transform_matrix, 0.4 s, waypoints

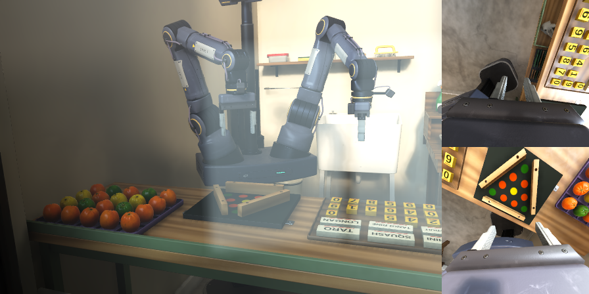R 358 -140 232, 0 0 -100, 1 -100 0, 86. L 374 282 182, 0 0 -100, 88 -47 0, 36. Base. Camera 1615 -421 443, -97 17 -20, 18 98 -5
right matrix: 1.000 0.010 -0.004 0.358 0.010 -1.000 -0.001 -0.140 -0.004 0.001 -1.000 0.232; gripper: 0.086
left matrix: 0.472 0.882 -0.004 0.374 0.882 -0.472 0.000 0.282 -0.002 -0.003 -1.000 0.182; gripper: 0.036
base: 0.000 0.000 0.000

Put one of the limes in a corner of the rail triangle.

right matrix: 0.999 0.053 -0.002 0.342 0.053 -0.999 0.001 -0.289 -0.002 -0.002 -1.000 0.157; gripper: 0.060
left matrix: 0.472 0.882 -0.004 0.375 0.882 -0.472 0.000 0.282 -0.002 -0.004 -1.000 0.183
